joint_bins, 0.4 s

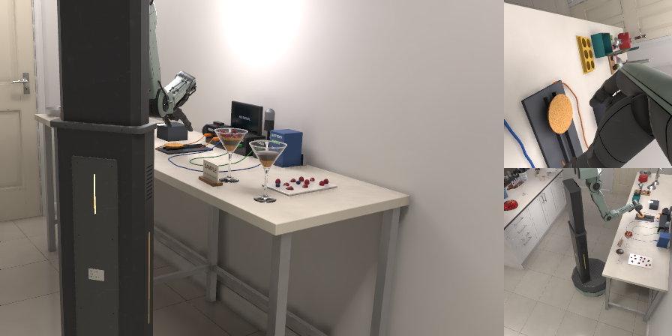R joints 0 14 90 26 -62 -83, 710 68 121, 52 -21 -83, 38 92 1, 65, tips 19 -2 149, 19 113 150, 8 53 89, -13 48 79. Torso joints 825. Base. Camera -1435 -651 478, 96 18 -23, 19 -98 5

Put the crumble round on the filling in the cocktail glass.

119 153 71 143 149 103 144 128 128 128 128 128 128 128 128 128 128 128 128 128 128 128 128
